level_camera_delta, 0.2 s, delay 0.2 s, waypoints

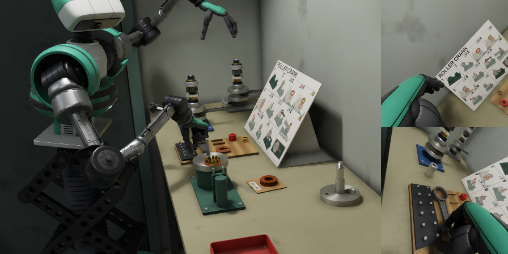R -42 611 1578, 1 100 2, 49 -3 87, 6, tips 15 31 125, 15 61 125, 6 44 75, -10 41 66, -21 39 60. L 82 276 1860, 0 100 -1, -99 0 11, 96, tips 15 12 123, 21 -106 124, 4 -106 125, -13 -107 122, -28 -104 102. Base. Camera 660, -3 32 95, 100 8 0

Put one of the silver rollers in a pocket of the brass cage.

R501502501500500500500t500500500i500500500m500500500r500501499l499501499 L500499500501499500500 B500500500
